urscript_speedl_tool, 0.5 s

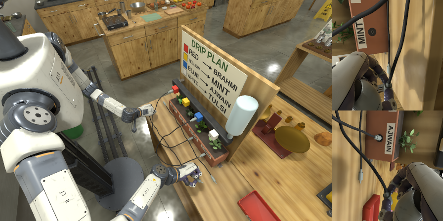R 108 760 204, 66 64 -39, 51 0 86, 3, tips 18 34 106, 18 58 108, 7 45 63, -10 43 56, -22 42 51. L -162 834 695, -4 65 76, -100 0 -6, 3, tips 18 -34 106, 18 -58 109, 7 -45 62, -10 -42 56, -22 -42 51. Base. Camera 885, -4 77 64, 100 5 0

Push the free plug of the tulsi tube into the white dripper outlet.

speedl(in_tool([-0.060, 0.050, -0.097, -0.53, 0.00, -0.44]), a=5) # right
rq_move(255) # right
set_thumb([0.000, 0.000, 0.000]) # right
set_index([-0.001, 0.001, 0.002]) # right
set_middle([0.000, 0.000, 0.000]) # right
set_ring([0.000, 0.000, 0.000]) # right
set_little([0.000, 0.000, 0.000]) # right
speedl(in_tool([0.077, -0.055, -0.113, 0.49, 0.00, 0.41]), a=5) # left
rq_move(255) # left
set_thumb([0.000, 0.000, 0.000]) # left
set_index([0.000, 0.000, 0.000]) # left
set_middle([0.000, 0.000, 0.000]) # left
set_ring([0.000, 0.000, 0.000]) # left
set_little([0.000, 0.000, 0.000]) # left
set_base([0.000, 0.000, 0.000])
